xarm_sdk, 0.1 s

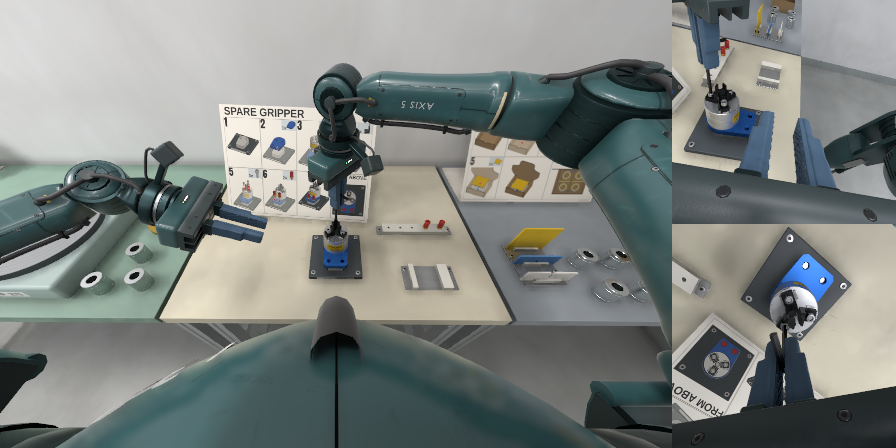R 463 -2 1023, 1 1 -100, -77 64 0, 4. L 350 131 1062, -2 -92 -39, -100 2 0, 20. Base. Head 0 48. Camera 108 0 1344, 67 0 -74, 0 -100 0
right.set_servo_cartesian([463.5, -2.0, 1023.1, -180.0, 0.7, -129.7])
right.set_gripper_position(34)
left.set_servo_cartesian([350.4, 131.0, 1062.3, 179.7, -66.9, -90.8])
left.set_gripper_position(151)
base.move(0.0, 0.0, 0.0)
head.move(0.1, 48.0)

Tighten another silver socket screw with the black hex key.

right.set_servo_cartesian([462.4, 0.1, 1023.1, -180.0, 0.7, -160.2])
right.set_gripper_position(0)
left.set_servo_cartesian([350.5, 130.8, 1062.2, 179.7, -66.9, -90.8])
head.move(0.2, 48.0)
